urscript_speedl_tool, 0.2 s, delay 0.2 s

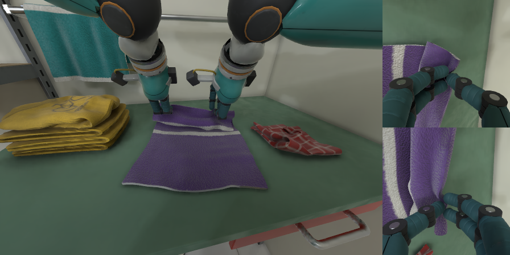R 71 133 343, -3 76 65, -3 -65 76, 0, tips 0 -11 145, 12 5 147, -12 3 147. L -72 130 350, -1 76 65, -2 -65 76, 0, tips 0 9 146, 12 -5 146, -12 -5 147. Base. Head 0 30. Camera 1062, 0 50 87, 100 0 0

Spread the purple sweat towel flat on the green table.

speedl(in_tool([0.002, 0.037, 0.035, -0.47, 0.01, 0.01]), a=5) # right
rq_move(255) # right
set_thumb([0.000, 0.000, 0.000]) # right
set_index([0.000, 0.000, 0.000]) # right
set_middle([0.000, 0.000, 0.000]) # right
speedl(in_tool([0.000, 0.034, 0.030, -0.42, 0.00, 0.00]), a=5) # left
rq_move(255) # left
set_thumb([0.000, 0.000, 0.000]) # left
set_index([0.000, 0.000, 0.000]) # left
set_middle([0.000, 0.000, 0.000]) # left
set_base([0.000, 0.000, 0.00])
set_head([0.00, 0.00])
